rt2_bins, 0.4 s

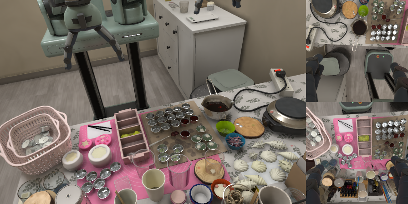R 670 -17 374, 0 0 -100, 0 100 0, 126, tips 0 -75 146, 12 74 147, -12 74 147. L 520 424 417, 0 0 -100, 0 -100 0, 126, tips 0 75 145, 12 -74 147, -12 -74 147. Camera 1255 39 638, -78 13 -61, 23 97 -9

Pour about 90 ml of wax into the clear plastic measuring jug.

0 124 141 121 128 128 127 0 128 128 128 128 128 128 128 128 128 128 128 128 128 128 128 0 128 128 128 128 128 128 128 128 128
